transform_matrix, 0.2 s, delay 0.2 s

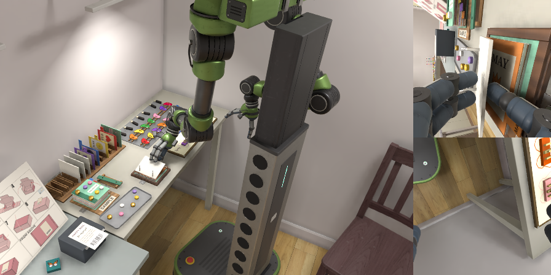R 190 -221 129, 41 0 -91, 91 0 41, 126, tips 0 -75 146, 12 74 147, -12 74 147. L 362 182 53, -15 91 -38, 11 -37 -92, 9, tips 0 13 146, 12 -13 147, -12 -13 146. Base. Camera -586 1140 1179, 47 -66 -59, -78 -62 8
right matrix: 0.000 0.914 0.407 0.190 1.000 0.000 -0.001 -0.221 -0.001 0.407 -0.914 0.129; gripper: 0.126; thumb: 0.000 -0.075 0.146; index: 0.012 0.074 0.147; middle: -0.012 0.074 0.147
left matrix: 0.983 0.113 -0.145 0.362 0.178 -0.368 0.913 0.182 0.050 -0.923 -0.382 0.053; gripper: 0.009; thumb: 0.000 0.013 0.146; index: 0.012 -0.013 0.147; middle: -0.012 -0.013 0.146
base: 0.000 0.000 0.000

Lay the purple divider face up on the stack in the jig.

left matrix: 0.983 0.155 -0.102 0.364 0.180 -0.658 0.731 0.174 0.046 -0.737 -0.674 0.052; middle: -0.012 -0.012 0.146
